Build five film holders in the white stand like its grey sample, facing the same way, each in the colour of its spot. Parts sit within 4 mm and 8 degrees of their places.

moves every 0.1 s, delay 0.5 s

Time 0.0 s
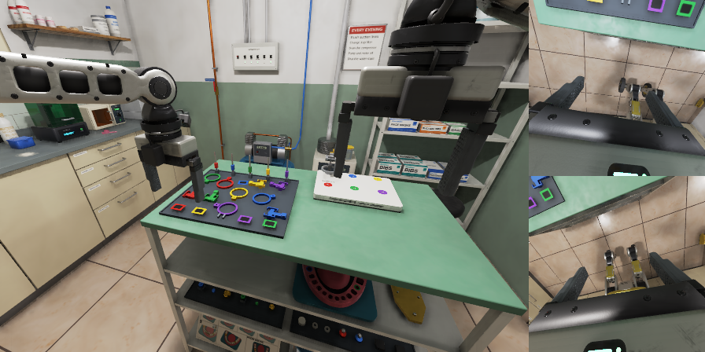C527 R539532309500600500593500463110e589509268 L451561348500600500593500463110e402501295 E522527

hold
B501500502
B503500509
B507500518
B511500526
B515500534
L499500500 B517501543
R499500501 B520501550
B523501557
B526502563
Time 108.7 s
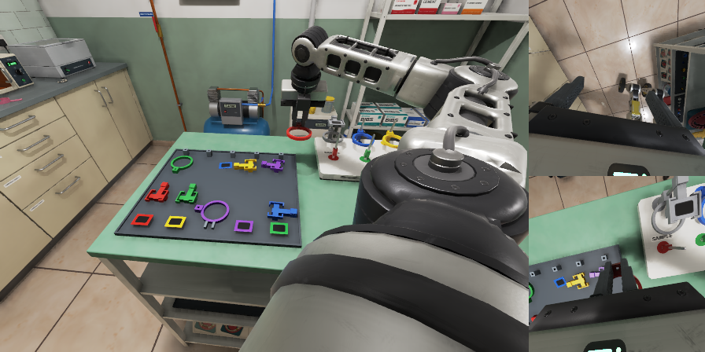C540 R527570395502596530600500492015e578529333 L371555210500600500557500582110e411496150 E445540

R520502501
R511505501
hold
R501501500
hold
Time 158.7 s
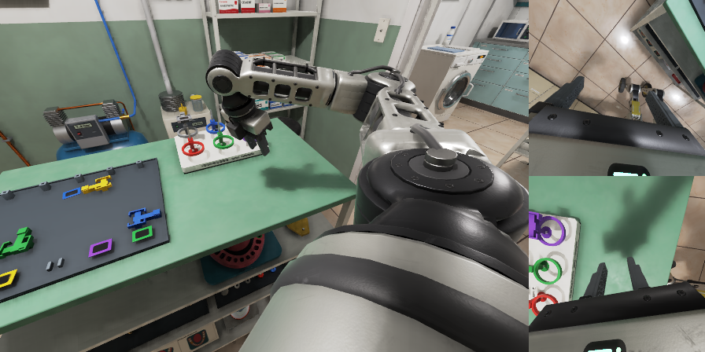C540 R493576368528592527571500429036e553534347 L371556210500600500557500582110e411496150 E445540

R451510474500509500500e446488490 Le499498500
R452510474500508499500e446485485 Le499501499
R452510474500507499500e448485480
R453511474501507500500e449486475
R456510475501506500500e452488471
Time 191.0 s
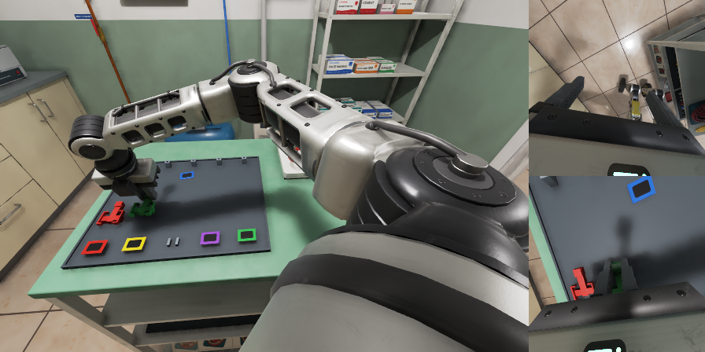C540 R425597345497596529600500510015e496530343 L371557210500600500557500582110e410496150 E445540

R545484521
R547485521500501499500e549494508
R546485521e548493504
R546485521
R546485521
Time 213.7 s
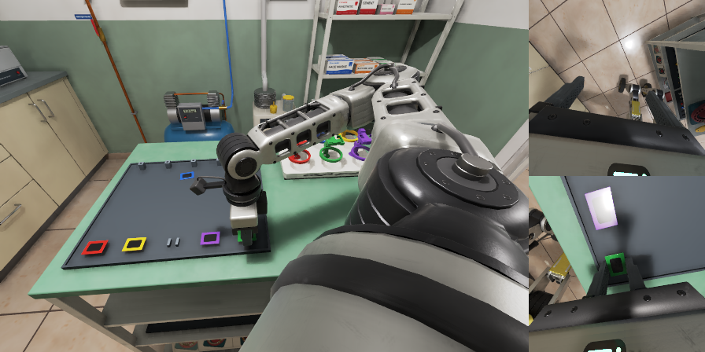C540 R489603320501600500490500599030e555532346 L371557210500600500557500582110e410496150 E445540

R500489500
hold
hold
hold
R503495503
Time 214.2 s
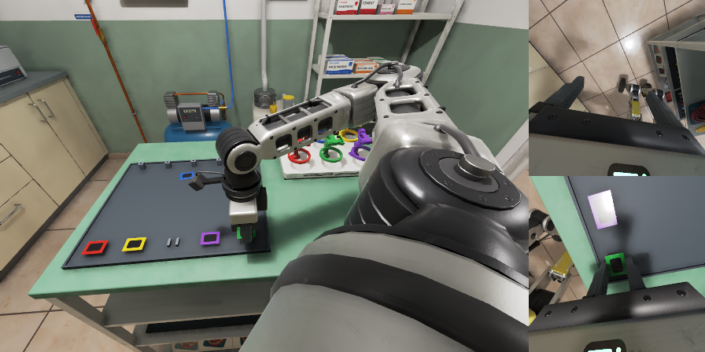C540 R489599320500600500490500599030e555531346 L371557210500600500557500582110e410496150 E445540

R508489507
R517485517500500501500
R525482526501500501500
R531480532502500501500e543512472
R534479536504500501500e541518470
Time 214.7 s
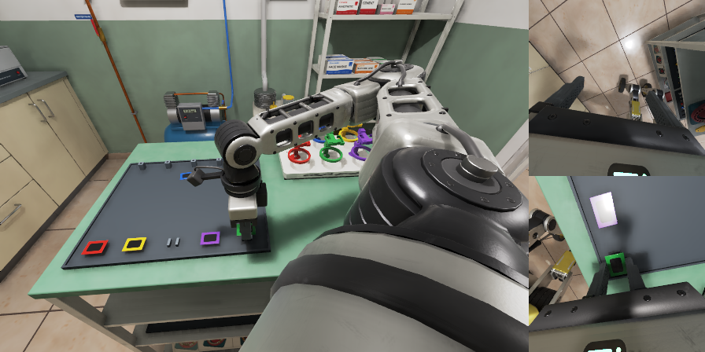C540 R489597320501600500490500599030e556531346 L371557210500600500557500582110e410496150 E445540

R535480538505500501500
R535481538505500501500
R536482539506500501500
R537483539507501502500
R538485540507501502500e515513478
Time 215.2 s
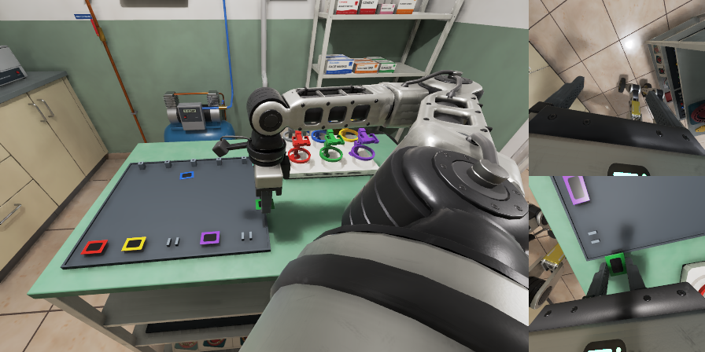C540 R502587333498600502490498599030e572533337 L371556209500600500557500582110e410496150 E445540

R537487540506500502500e510512483
R537489541506500502500e507508487
R537490541506501501500e506504490
R537492540506501501500e503502494
R535493538505501501500e502500497
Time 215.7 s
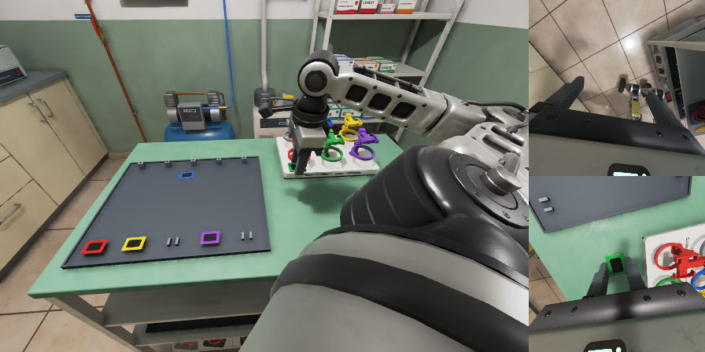C540 R521577354494599512491487599030e588541322 L371556210500600500557500582110e410496150 E445540

R530495533503500501500e499500502
R524497526502500500500
R515500518502500500500
R508503510
R503503504
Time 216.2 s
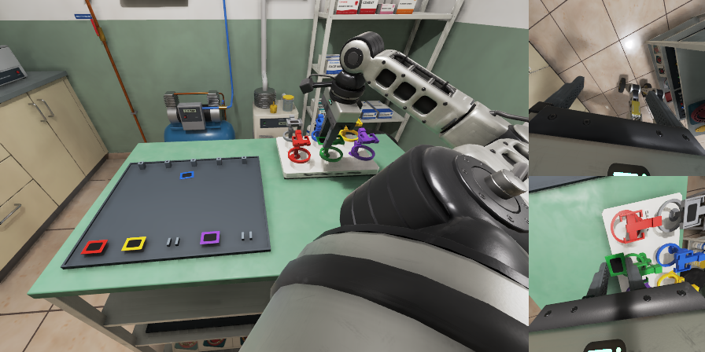C540 R541572375491597521492478597030e592545315 L371556210500600500557500582110e410496150 E445540

hold
hold
hold
hold
hold
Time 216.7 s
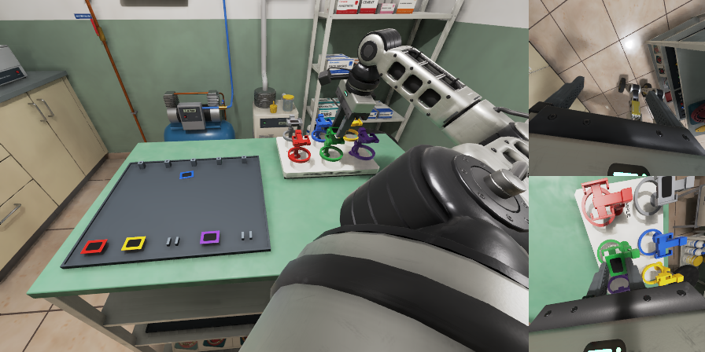C540 R551571386490597524492475597030e591544315 L371556210500600500557500582110e411496150 E445540

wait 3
R499504500500501500500
R498508501
R499510501
R500508500
R500506500501500500500
R500504500
R501503500
R503501501
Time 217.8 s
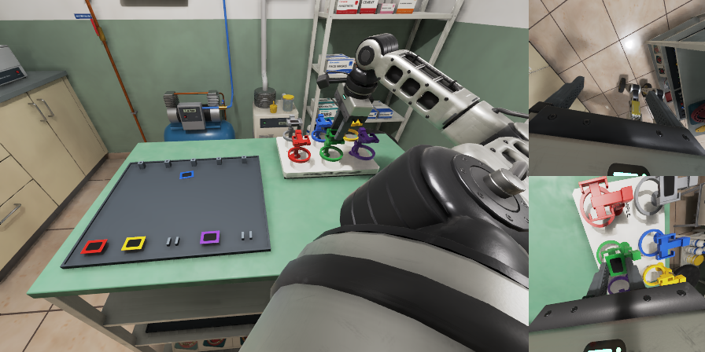C540 R550573386490597524493475597030e592545315 L371556210500600500557500582110e411496150 E445540

R502501501
R501502500500501499500
R500502498
R500501497500500499500
R500500498499500499500
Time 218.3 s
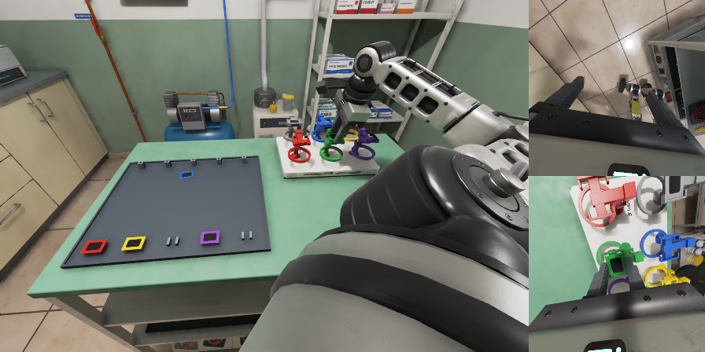C540 R550576386490596525493474596030e592545314 L371556210500600500557500582110e411496150 E445540

R500500499497500499500
R500501500495500499500
R500502500493500498500
R499502500493500497500
R499501500493500498500
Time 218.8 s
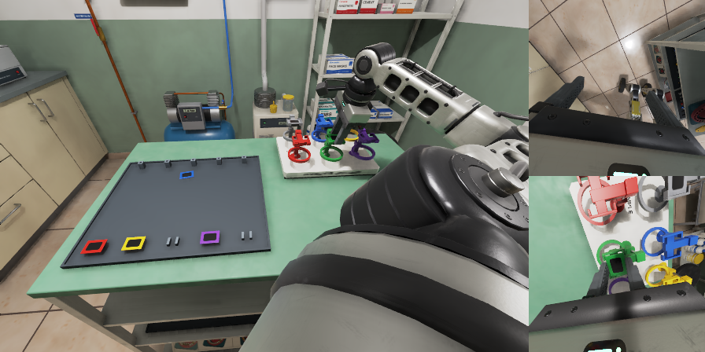C540 R551577385492596525493474596030e592545313 L371556210500600500557500582110e410496150 E445540

R500500501495500500500
R501500501498500501500
R501500501
hold
hold
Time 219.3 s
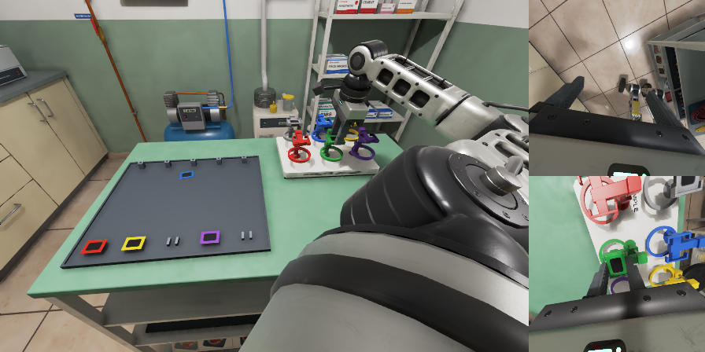C540 R551577385495599514493485599030e590542317 L371556210500600500557500582110e411496150 E445540

R500500500
hold
hold
R500500500500500500516
hold
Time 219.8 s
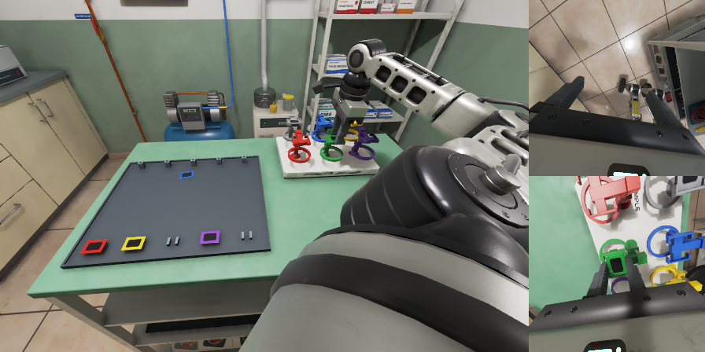C540 R551577386494599511493488599030e589541319 L371556210500600500557500582110e411496150 E445540

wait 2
R500496499
R500489498
R493484498
R482483498e492498511
R469483498499499500500e487496517
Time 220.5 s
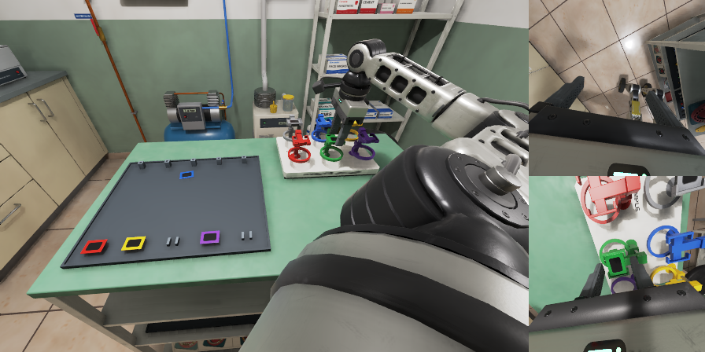C540 R551577386494599511493488599046e589541319 L371556210500600500557500582110e411496150 E445540

R457483497499498500500
R450485496499498499500
R447488496499498499500
R446492496498497499500
R446496496498497500500
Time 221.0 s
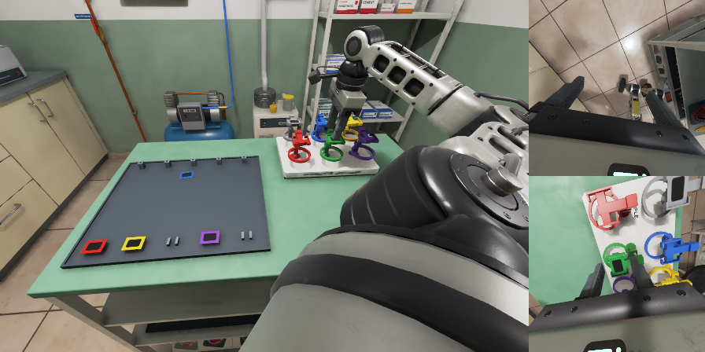C540 R546570385494599511493489599046e588541322 L371556210500600500557500582110e410496150 E445540

R446499496498497500500
R446501496498497499500
R446505495498497499500
R446508495498497500500
R447511496499497500500e460488514
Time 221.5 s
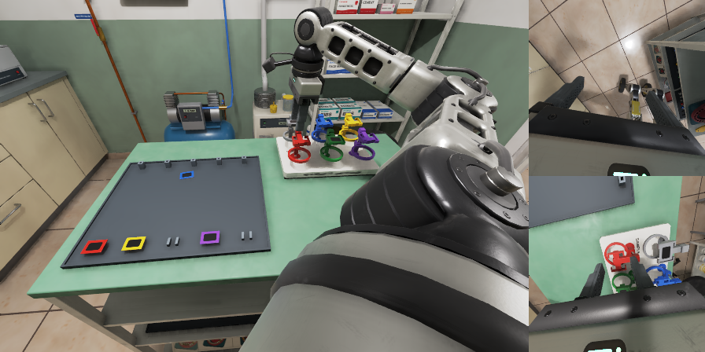C540 R518564382496600508488491599046e576534334 L371556210500600500557500582110e410496150 E445540

R448514496499497499500
R449517496499497499500
R450521496498497499500
R451523496498498500500
R452524496499498500500
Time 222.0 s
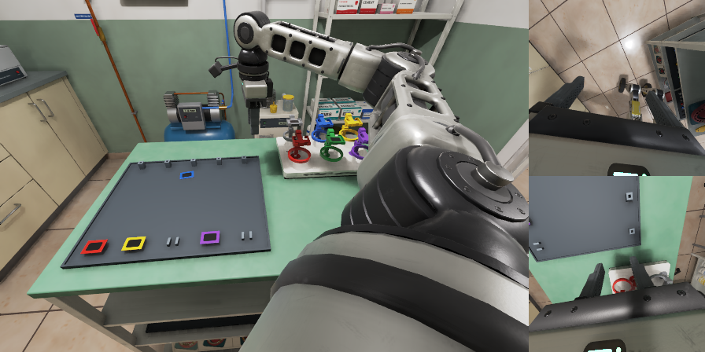C540 R489567380497600504482495598046e556527345 L371556210500600500557500582110e410496150 E445540

R453525497500498500500
R454526497500498500500
R460525497
R468523498500499500500e465507491
R479520500
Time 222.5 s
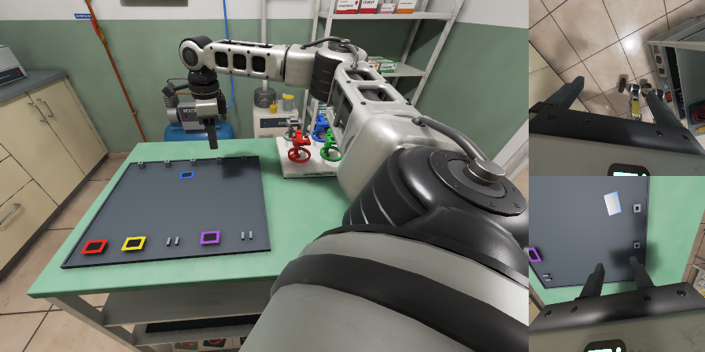C540 R461577377499600501477499597046e531524350 L371556210500600500557500582110e411496150 E445540

R490517500
R498512500
hold
R500500501
hold
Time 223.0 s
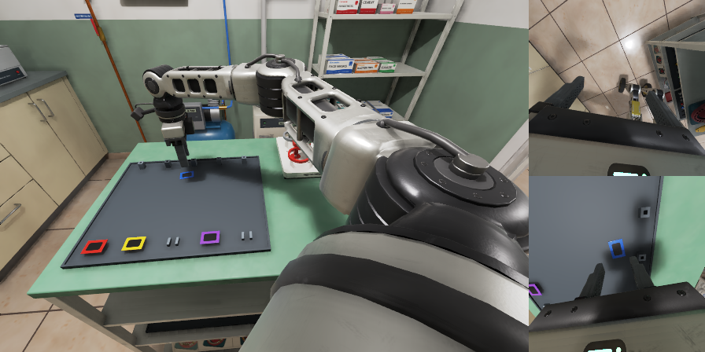C540 R440591376500600500475500597046e507529347 L371556210500600500557500582110e411496150 E445540

hold
hold
hold
hold
R501511500
R502520500499499500500
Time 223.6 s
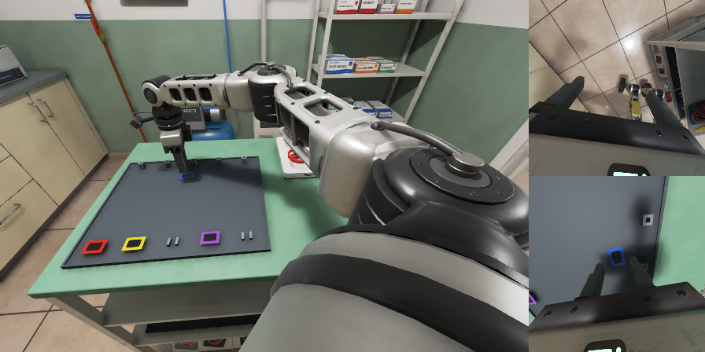C540 R438595376500600500475500597046e504532346 L371556210500600500557500582110e410496150 E445540

R502523500
R500518500500500500500
R500511499
hold
R500501500
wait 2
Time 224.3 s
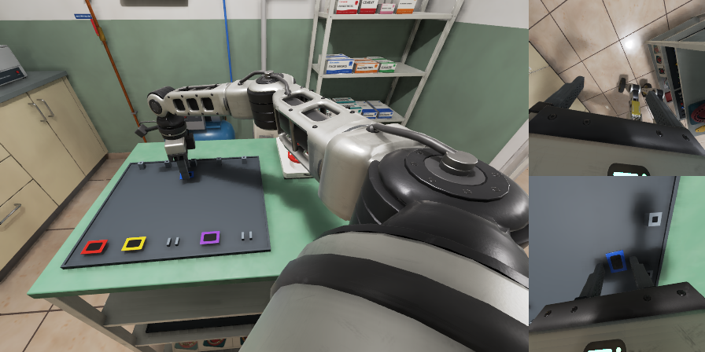C540 R439603376500600499474501597046e503535346 L371556209500600500557500582110e410496150 E445540

R500501500500500500460
R500501500500500500460
R500501500500500500460
R500501500500500500490
R500499500500500500490
R500495500500500500490
R500489500
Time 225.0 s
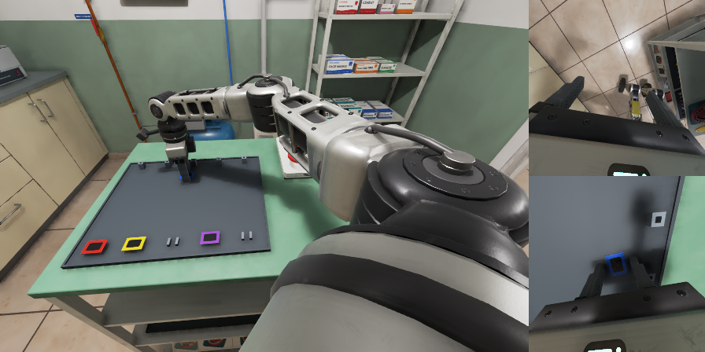C540 R439604376500600500474500597045e503536346 L371556210500600500557500582110e410496150 E445540

R500486500
R500488500
hold
hold
hold
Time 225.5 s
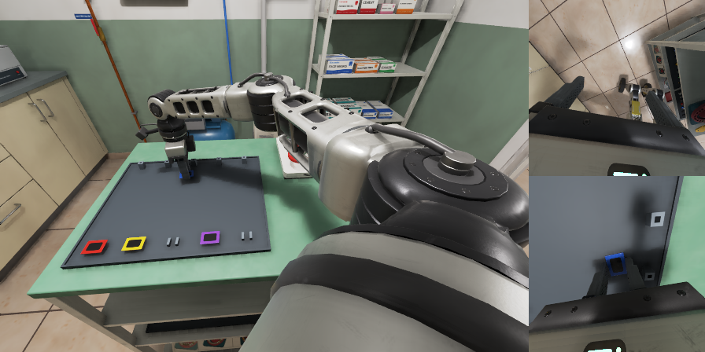C540 R439603376500600500474500597030e503536346 L371556210500600500557500582110e410496150 E445540

R503495501
R509489503
R520485507
R531484510500501501500e532489508
R540483513
R545483515501502501500
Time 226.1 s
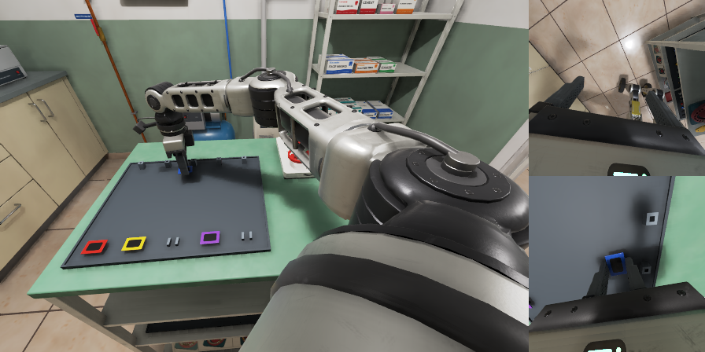C540 R439599376500600500474500597030e504534346 L371556210500600500557500582110e410496150 E445540

R546484516502502501500
R546484516502502501500
R546484516503502502500
R547484516503503502500
R547485516503503501500
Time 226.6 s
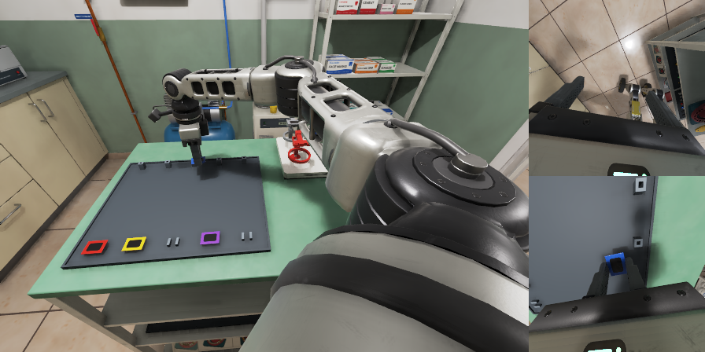C540 R452591380499600500475499597030e518530349 L371557210500600500557500582110e410496150 E445540

R547486516503502501500
R547487516504502502500
R548488516504503502500
R548489517504503501500
R547489517504503501500
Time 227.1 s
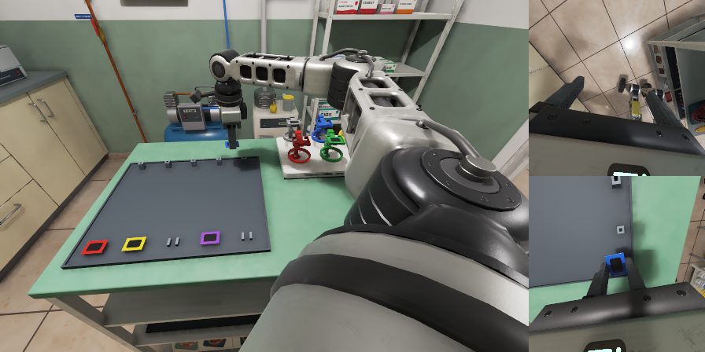C540 R477583389495600506480494598030e542528349 L371557210500600500557500582110e410496150 E445540

R547490517504503501500
R548492516503503501500
R549494516503502501500
R549496517503502502500e517507489
R547497516503502501500e513507490
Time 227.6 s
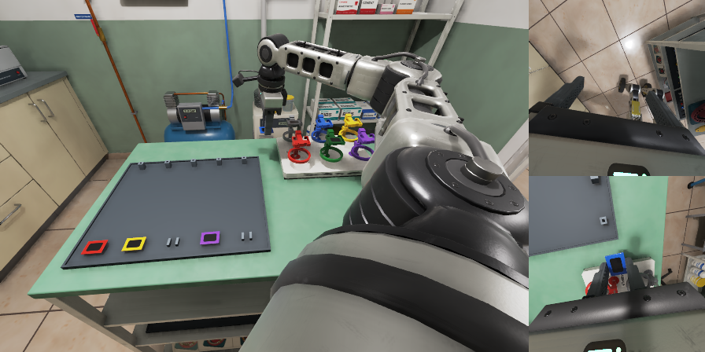C540 R503576398493599513485486598030e561530343 L371557210500600500557500582110e410496150 E445540

R544497515502502500500e509505492
R538497513501502500500e505502495
R530499510e503501497
R519501506501501500500e502502498 Le499500500
R510504504
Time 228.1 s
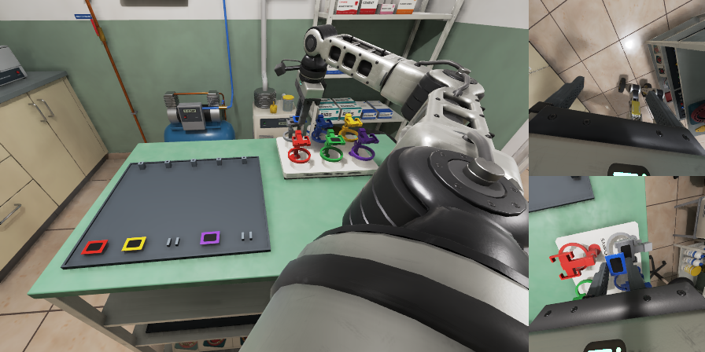C540 R529571407490598519490480597030e572532337 L371556209500600500557500582110e410496150 E445540

hold
hold
hold
hold
hold
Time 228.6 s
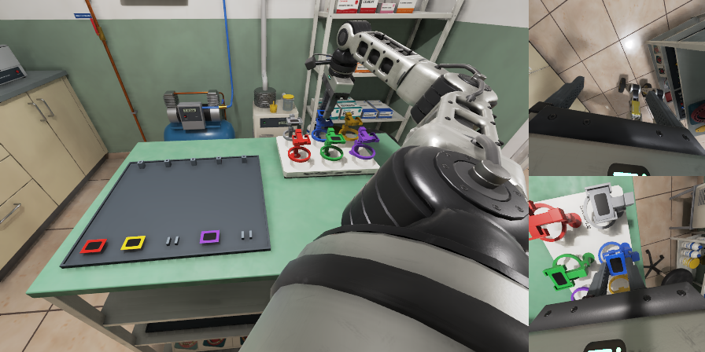C540 R548570413490597521493478597030e575533335 L371556210500600500557500582110e410496150 E445540

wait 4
R500505499500500501500
R500509499
R501509499500501501500
R500508499
R500506500
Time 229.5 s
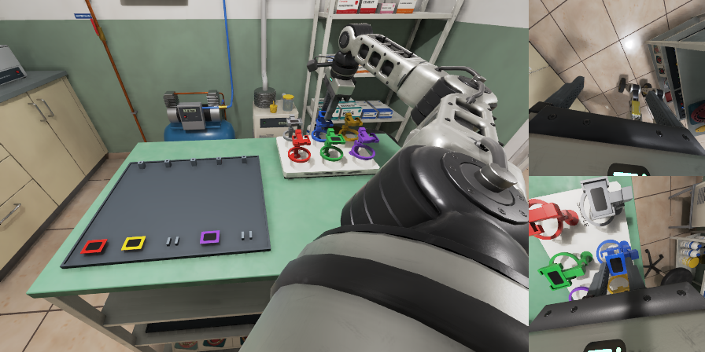C540 R549571414490597522493477597030e575533335 L371556210500600500557500582110e410496150 E445540

R500504501
R501502500
R503501500
R503501500500500499500
R501502500500500498500
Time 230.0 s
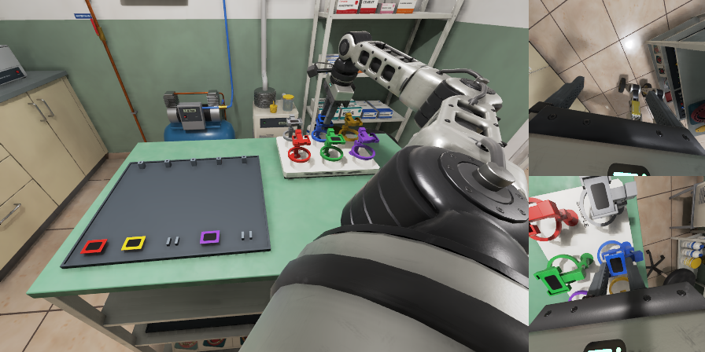C540 R549575413489597522494477597030e577534334 L371556210500600500557500582110e410496150 E445540

R500502499
R500501497
hold
R500500499498500499500
R500501500495501498500
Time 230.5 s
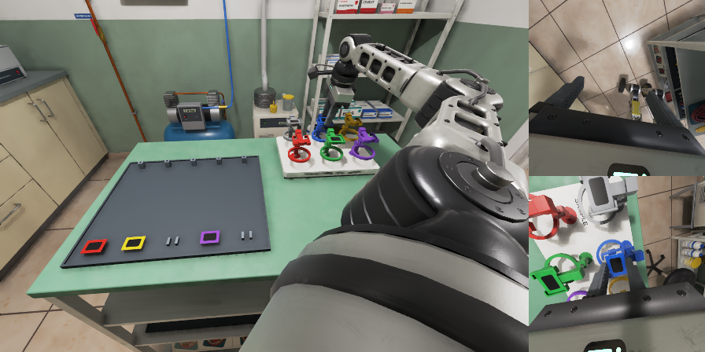C540 R550576413490597522494477597030e577534333 L371556210500600500557500582110e410496150 E445540

R499502500493501498500
R500502501493500498500
R499501501493500498500
R498501500495500498500
R498500500498500498500
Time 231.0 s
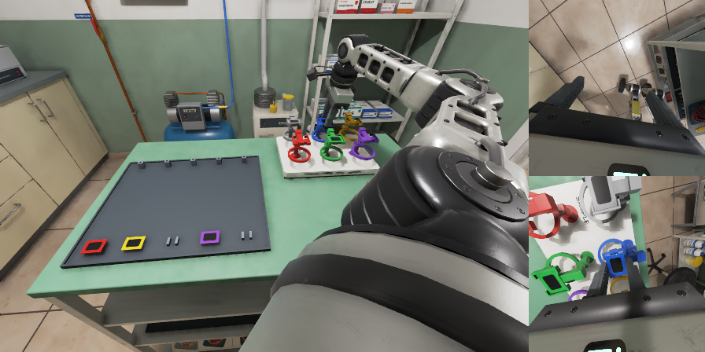C540 R550576413492598520493479598030e577534333 L371556210500600500557500582110e410496150 E445540

hold
hold
hold
R499500500500500500516
hold
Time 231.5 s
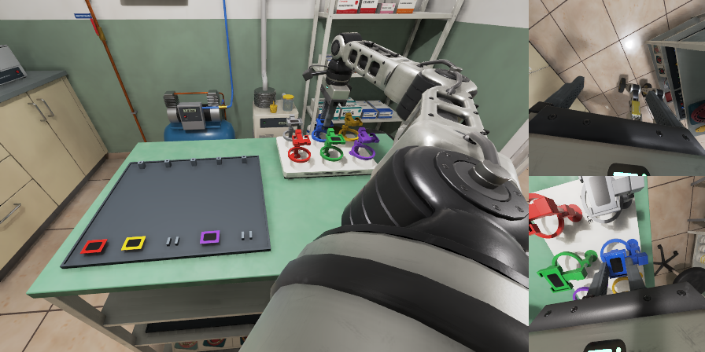C540 R549577413496600509493491599030e570532338 L371556210500600500557500582110e411496149 E445540

hold
hold
R500497500
R500490499
R496487494
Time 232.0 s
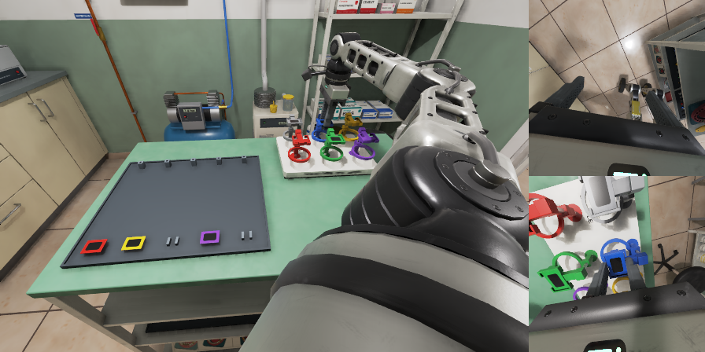C540 R549577413496600509493491599045e569531339 L371556210500600500557500582110e410496150 E445540

R490489486
R481493477
R473497468499499500500
R468499462
R466499460499500499500
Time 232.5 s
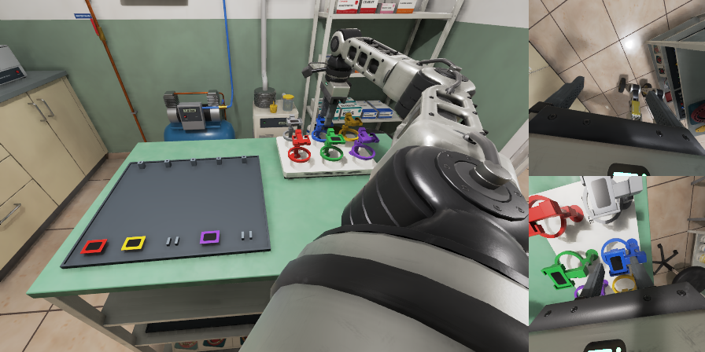C540 R548574412496600509493491599046e569531339 L371556210500600500557500582110e410496149 E445540

R465499459498500499500
R465500459e502504497
R465502459498499500500
R466504459498499500500
R466505459497499500500
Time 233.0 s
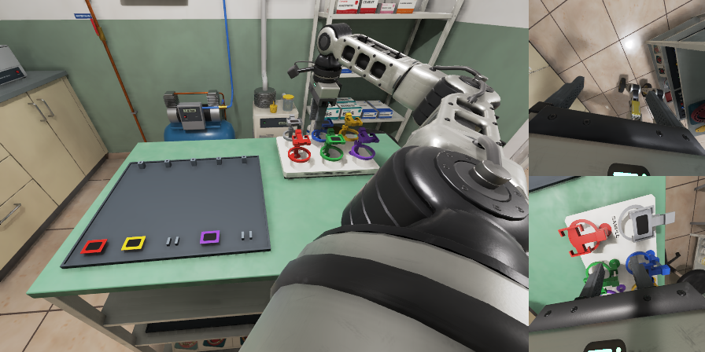C540 R535572397497600509493491599046e576533334 L371556210500600500557500582110e410496150 E445540

R465507460
R465509460498499500500
R466510460498499500500
R466510460497500499500
R466510460
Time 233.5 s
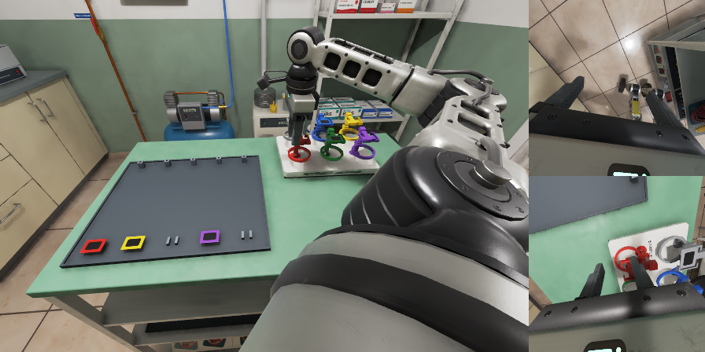C540 R517572375498600507492493599046e577534333 L371555210500600500557500582110e410496150 E445540

R466511460498499500500e474492515
R466511461e471490516 Le500497500
R466512461498499500500e465490516
R467512461e461492515
R468513462e458492513
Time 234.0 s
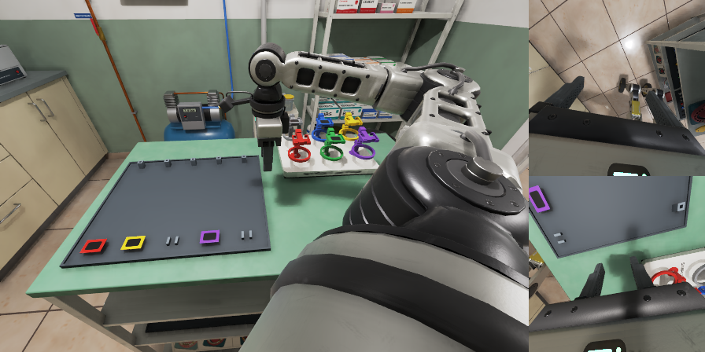C540 R498577353500600503491497600046e571532338 L371556210500600500557500582110e410496150 E445540

R470513465499500500500e458496511
R474512470e460497507
R480513476e467501504
R487513485e481503503
R494513494e491504501
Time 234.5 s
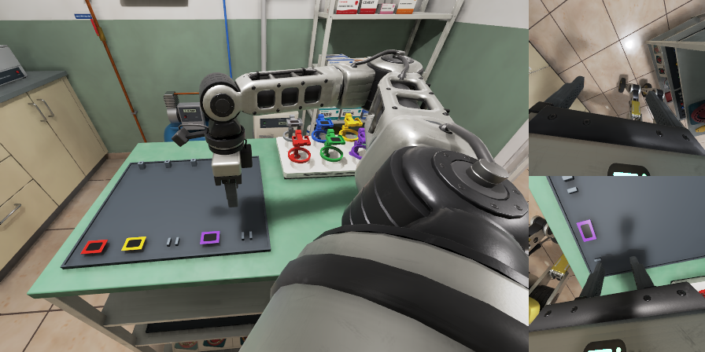C540 R480584331500600501489499599046e553528346 L371556210500600500557500582110e410496150 E445540

R499510499499499500500e498502500
R500505500e500501500
hold
hold
hold
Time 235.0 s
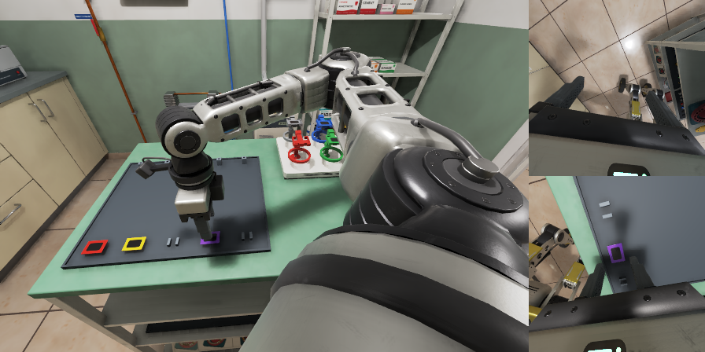C540 R470592318500600500489500599046e534527350 L371557210500600500557500582110e410496150 E445540

hold
hold
hold
R499509500500502500500
R499519501
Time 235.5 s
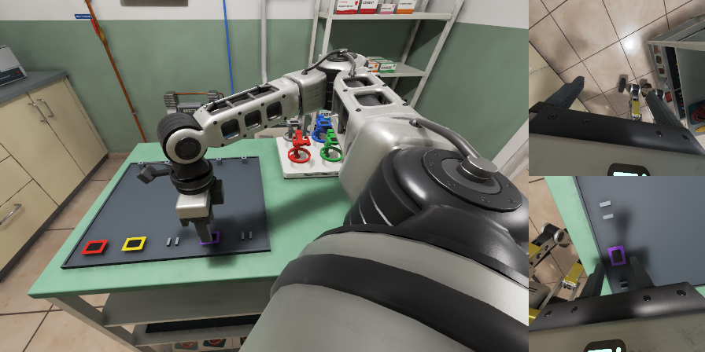C540 R469593318500600500489500599046e533528350 L371557210500600500557500582110e410496150 E445540

R499521501501502500500
R499516500
R500509499500500501500
hold
R500500500
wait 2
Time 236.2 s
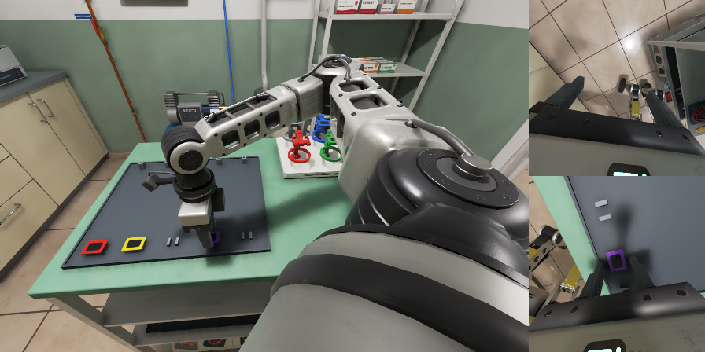C540 R469600318501600500491500600046e532530350 L371556209500600500557500582110e410496149 E445540

hold
R500500500500500500460
R500500500500500500460
R500500500500500500470
hold
hold
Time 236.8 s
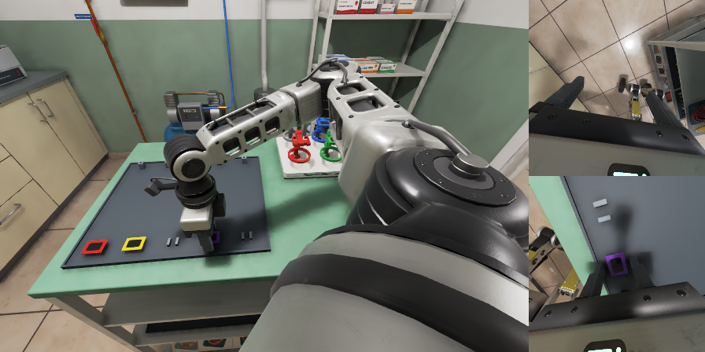C540 R469602318500600500491500600046e532531350 L371556210500600500557500582110e410496150 E445540

R500496500
R500491500
R500487500
R500487500
R500492500
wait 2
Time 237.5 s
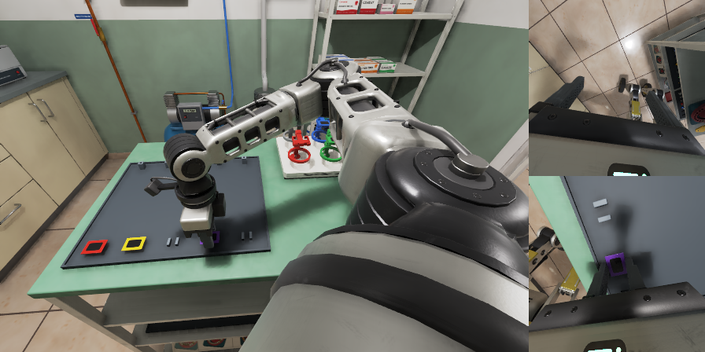C540 R469601318500600500491500600030e532531350 L371556210500600500557500582110e410496150 E445540

R504495503
R509490506
R521487513
R532486520
R540484525501500501500
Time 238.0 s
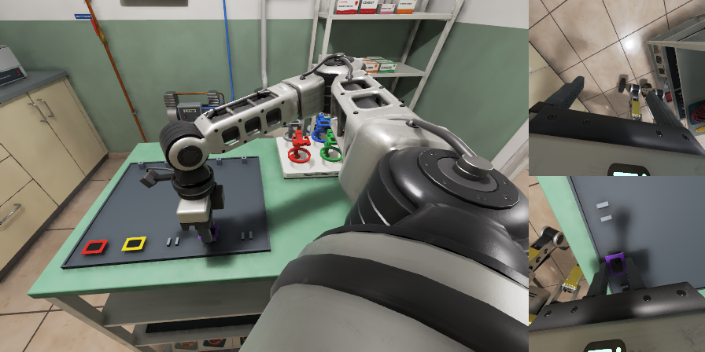C540 R469596318500600500491500600030e533529350 L371556210500600500557500582110e410496150 E445540

R543483527502500501500
R544483528503500501500
R544484528504500500500
R545485529504500500500
R545485530504500501500e541515466
